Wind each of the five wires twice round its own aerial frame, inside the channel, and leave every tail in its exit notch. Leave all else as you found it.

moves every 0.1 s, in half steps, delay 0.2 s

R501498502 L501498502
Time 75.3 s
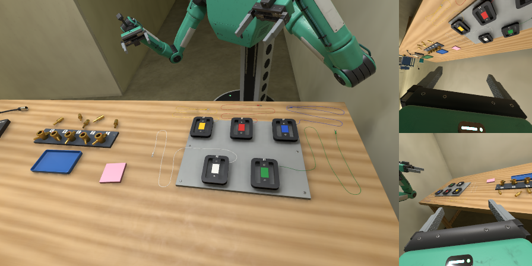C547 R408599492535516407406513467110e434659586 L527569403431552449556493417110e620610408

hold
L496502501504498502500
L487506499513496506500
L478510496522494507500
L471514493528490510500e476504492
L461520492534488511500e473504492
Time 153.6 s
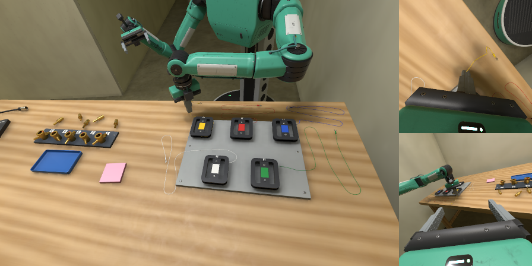C547 R408599492535516407406514467110e433659587 L468639407499600500591500542000e560589397

L493498507
L493498507
L493498507
L493498507
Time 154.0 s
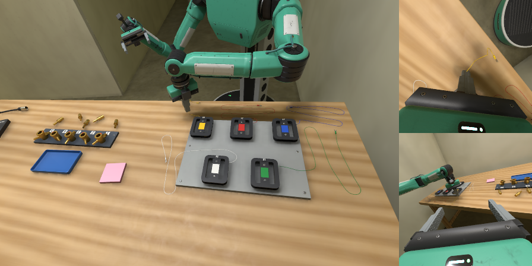C547 R408599492535516407406514467110e433659587 L466639408500600500591500542000e558589398

L493498507
L491498508
L493498507
L493498507
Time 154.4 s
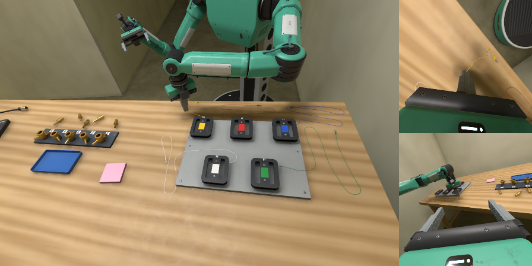C547 R408599492535516407406514467110e433659587 L464639410500600500591500542000e556589399

L501498502
L503498501
R501498502
hold
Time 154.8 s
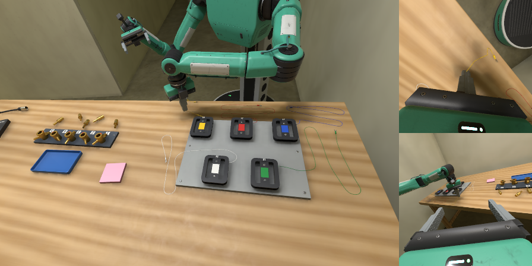C547 R408599492535516407406514467110e433659587 L463639410500600500591500542000e555589399

R503498501
L501498502
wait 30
L489496495500490500500
L479496490500482500500
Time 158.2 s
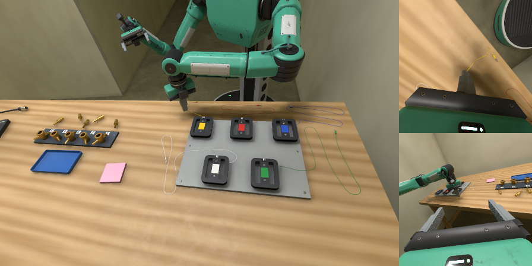C547 R408599492535516407406514467110e433659587 L463639410500600500591500542000e555589399

L477496484500478500500
L480494484502478503500
L484486491506486513500
R501498502 L491478501511494524500
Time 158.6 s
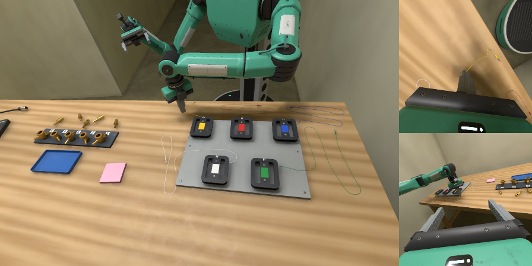C547 R408599492535516408406513467110e433659587 L460639407501600500585500552000e552589400

L494472506514500532500
L497468507515502533500
L499466506515502533500
R499500503 L499466506516500535500
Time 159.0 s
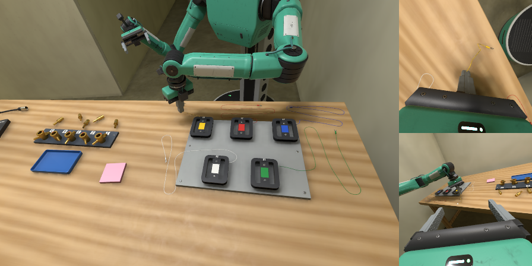C547 R408599492534516407406513467110e433659587 L459636405487599506581507558000e558591398

L501464504516500535500
L501466502513500534500
L493476490507486524500
L485486481502472511500
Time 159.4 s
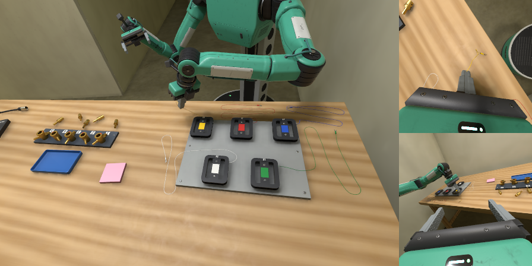C547 R408599492535516407406513467110e433659587 L461629404464592516578520560000e571594396

L484492477499466506500
R498498504 L485494474498464504500
L488492472498464504500
L490492471497464502500
